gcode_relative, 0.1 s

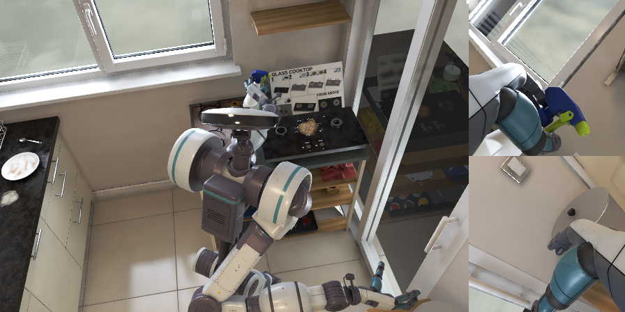R 83 -616 249, 95 -27 -17, -29 -95 -12, 119, tips 21 -14 152, 30 130 154, 6 130 155. L 832 352 290, 93 34 -12, 29 -91 -31, 45, tips 22 -19 153, 29 -83 155, 6 -85 153. Base. Camera -701 -526 1660, 54 39 -74, 51 -86 -8

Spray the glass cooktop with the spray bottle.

T2 G91 G1 X19.5 Y14.3 Z-0.5 A-2.7 B-1.3 C-2.6 S29.9
